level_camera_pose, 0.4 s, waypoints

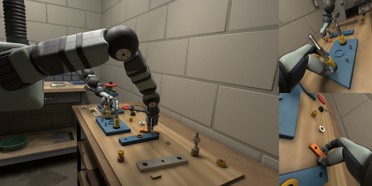R 69 326 768, 0 100 0, 25 0 97, 16, tips 13 23 105, 20 51 105, 5 51 105, -8 34 56. L -151 283 884, 9 91 -41, -97 17 17, 38, tips 12 -14 104, 20 -65 106, 5 -64 105, -9 -34 52. Base. Camera 353, 1 19 98, 100 -6 0
R517582442500600500525500597016t500500500i500500500m500500500r500500500 L462571471509591459403517517038t500500500i500500500m500500500r500500500 B500500500

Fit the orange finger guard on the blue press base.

R517577442499600500526500596001t501513497i499494498m499493497r500500496 L462571471509591460403518517038t501499501r500501503
